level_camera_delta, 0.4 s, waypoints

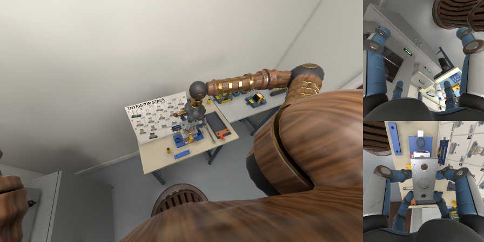R 66 645 437, -3 100 6, 39 -5 92, 72, tips 0 -47 178, 46 4 177, 4 45 177, -45 -4 177. L -522 335 -184, 0 100 0, 93 0 38, 195, tips 0 110 179, 110 0 179, 0 -110 179, -110 0 179. Base. Head -22 55. Camera 849, 0 82 57, 100 0 0

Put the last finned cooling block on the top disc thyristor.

R501535499503500503485t500519493i477481490m482476489r524519489 L500500500500500500500 B500500500 E500500
